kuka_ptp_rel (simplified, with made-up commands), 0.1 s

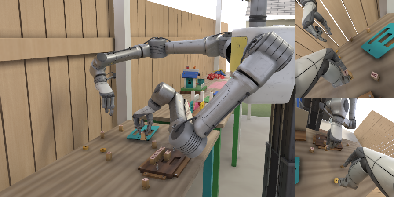R joints 79 46 -80 66 131 -78 -90, 686 -199 192, 0 0 -100, -47 88 0, 25, tips 14 22 134, 16 79 136, 7 48 80, -11 44 71. L joints 41 7 -68 105 7 -91 66, 516 -139 104, 0 -1 -100, -95 32 0, 7, tips 16 -33 134, 17 -64 136, 7 -47 70, -11 -45 62. Torso joints 841. Base. Camera 448 1145 543, 3 -98 -21, -100 -3 -1

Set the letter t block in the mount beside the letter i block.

R: PTP_REL {A1 0.18, A2 0.00, A3 -0.39, A4 -0.12, A5 0.33, A6 0.10, A7 -0.22}
R: GRIP(25.1)
L: PTP_REL {A1 -2.42, A2 3.26, A3 -0.82, A4 5.55, A5 -1.18, A6 -1.22, A7 -0.28}
L: GRIP(0.0)
